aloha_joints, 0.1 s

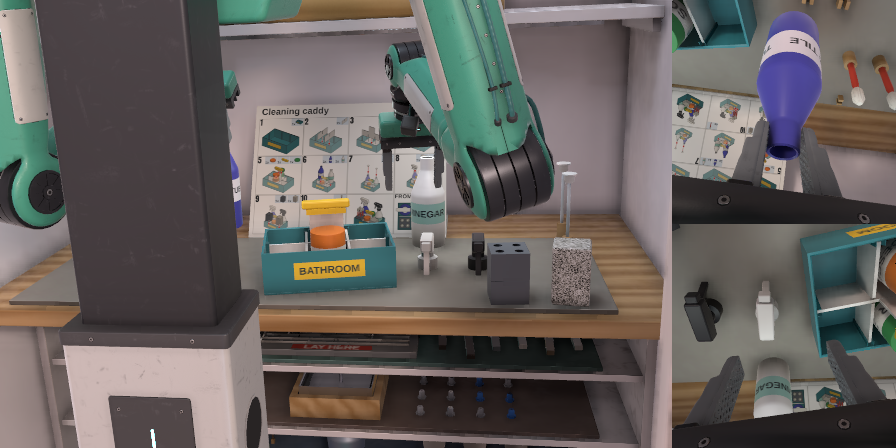R joints -4 17 -14 118 13 -94 11, 454 -230 982, 26 4 -97, -17 99 -1, 72. L joints -2 2 -25 126 -9 -97 19, 461 114 1066, 47 -2 -88, 6 100 0, 26. Torso joints 908. Base. Camera -858 -316 1287, 95 16 -28, 15 -99 -5
[-0.041, 0.041, -0.433, 2.199, -0.159, -1.687, 0.326, 0.24, -0.067, 0.293, -0.247, 2.054, 0.224, -1.642, 0.184, 0.66, 0.908, 0.000, 0.000, 0.000]

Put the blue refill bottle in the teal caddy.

[-0.009, -0.044, -0.531, 2.127, -0.254, -1.691, 0.373, 0.00, -0.068, 0.293, -0.246, 2.054, 0.225, -1.641, 0.184, 0.66, 0.908, 0.000, 0.000, 0.000]
